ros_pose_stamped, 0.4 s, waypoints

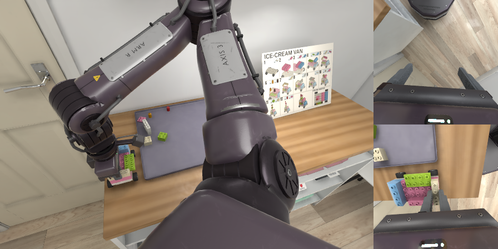R 405 -228 83, 7 -6 -100, -69 71 -10, 14. L 504 90 140, 0 0 -100, 0 100 0, 110. Base. Head -63 43. Camera 93 -75 545, 33 -65 -69, -89 -45 0
right_pose: {position: {x: 0.4046, y: -0.2278, z: 0.0829}, orientation: {x: -0.376, y: 0.925, z: -0.044, w: 0.022}}
right_gripper: {position: 0.0143}
left_pose: {position: {x: 0.5040, y: 0.0897, z: 0.1399}, orientation: {x: 0.000, y: -1.000, z: -0.001, w: 0.001}}
left_gripper: {position: 0.1100}
base: {forward: 0.0000, left: 0.0000, turn_left: 0.000}
head: {pan: -1.098, tilt: 0.752}

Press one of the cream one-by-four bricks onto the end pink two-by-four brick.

right_pose: {position: {x: 0.4037, y: -0.2283, z: 0.0932}, orientation: {x: -0.376, y: 0.925, z: -0.045, w: 0.023}}
right_gripper: {position: 0.0003}
left_pose: {position: {x: 0.5038, y: 0.0898, z: 0.1398}, orientation: {x: 0.000, y: -1.000, z: 0.000, w: 0.000}}
base: {forward: -0.0001, left: 0.0000, turn_left: 0.000}
